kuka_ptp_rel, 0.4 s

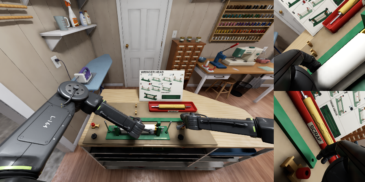R joints 86 61 -125 111 22 -59 78, 492 -337 76, 0 -34 -94, 100 0 0, 57, tips 12 4 104, 20 74 105, 5 74 105, -8 34 56, -18 33 50. L joints 91 10 -127 110 38 -70 122, 448 -5 85, 0 0 -100, -100 0 0, 35, tips 12 -15 105, 20 -63 105, 5 -63 105, -8 -35 47, -18 -35 43. Torso joints 809. Base. Camera 139 -1 669, 76 1 -65, 1 -100 0

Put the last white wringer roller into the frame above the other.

R: GRIP(57.5)
L: PTP_REL {A1 0.97, A2 0.36, A3 0.55, A4 0.88, A5 0.90, A6 -0.30, A7 -0.40}
L: GRIP(44.8)
L: SET_thumb({thumb_x -0.1, thumb_y 6.6, thumb_z 0.2})
L: SET_index({index_x 0.2, index_y -7.6, index_z 0.2})
L: SET_middle({middle_x 0.1, middle_y -7.5, middle_z 0.3})
L: SET_ring({ring_x 0.1, ring_y 0.7, ring_z 1.2})
